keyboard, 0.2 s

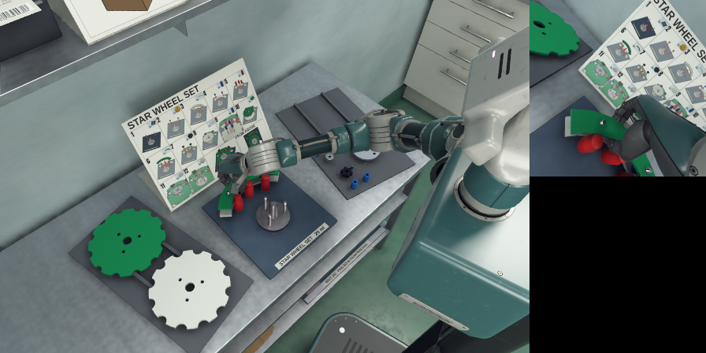R -85 971 686, 2 100 4, -81 -1 59, 30, tips 14 23 124, 24 68 126, 6 69 126, -10 43 56, -22 42 51. Base. Camera 1812, 0 80 59, 100 -1 0

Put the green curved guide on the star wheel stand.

> thumb -4 -24 7 index 1 13 3 middle 0 12 4
